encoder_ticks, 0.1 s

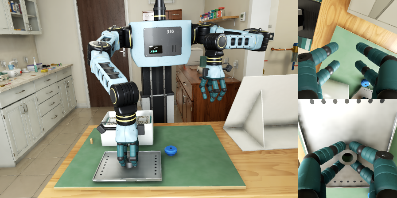R joints 78 21 -101 42 -86 72 33, 613 -231 37, 0 0 -100, -98 20 0, 5, tips 19 -10 130, 19 11 130, -19 13 130, -19 -12 130. L joints 78 45 -82 116 -98 92 83, 417 135 160, 1 -1 -100, 97 23 1, 28, tips 18 22 131, 19 -23 131, -19 -22 131, -19 22 131. Torso joints 776. Base. Camera 1193 -246 416, -95 14 -29, 16 99 -4
2939,2287,903,2523,1065,2866,2423,5,19,-10,130,19,11,130,-19,13,130,-19,-12,130,2937,2566,1111,3367,929,3096,2994,28,18,22,131,19,-23,131,-19,-22,131,-19,22,131,776,0,0,2048

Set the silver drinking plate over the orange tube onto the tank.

2949,2298,902,2544,1064,2872,2433,1,19,-4,127,19,-2,124,-19,-1,124,-19,4,124,2937,2566,1111,3368,929,3096,2995,28,18,22,131,19,-22,131,-19,-22,131,-19,22,131,776,0,0,2048
